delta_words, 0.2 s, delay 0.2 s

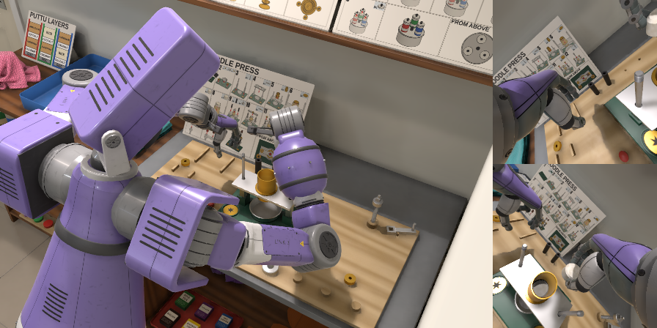R 103 879 1050, 1 100 1, 20 -1 98, 32, tips 15 22 124, 23 69 125, 7 70 125, -10 42 57. L -54 939 1160, 0 100 0, -63 0 -77, 44, tips 15 -17 124, 24 -76 125, 7 -77 125, -10 -40 66. Base. Camera 1100, 0 65 76, 100 -1 0

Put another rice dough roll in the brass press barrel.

R left 43 down 3 near 29 tipnear 1 cw 12 tipleft 1 close 15t500510498i500496499m500495498r500501499 L right 0 open 1t500500500i500500500m500500500r500500499
